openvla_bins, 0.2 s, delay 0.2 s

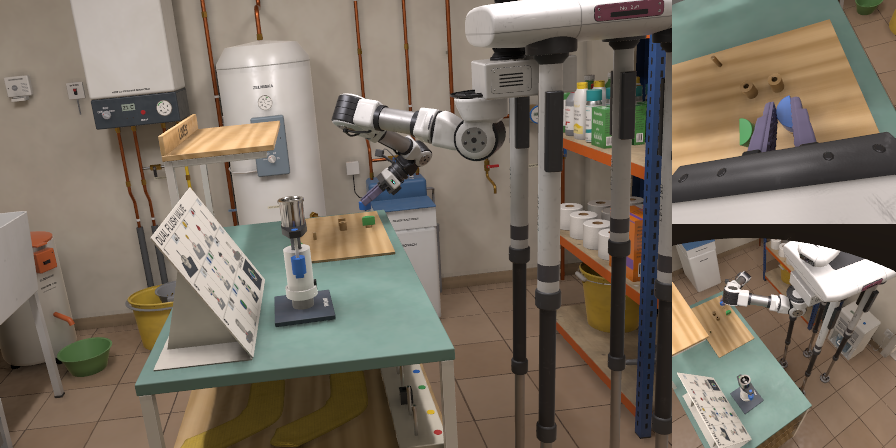R 94 -75 2012, -74 65 14, -4 -26 96, 17. Base. Camera 572, -10 -96 -28

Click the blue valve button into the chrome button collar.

116 114 104 127 120 126 19 128 128 128
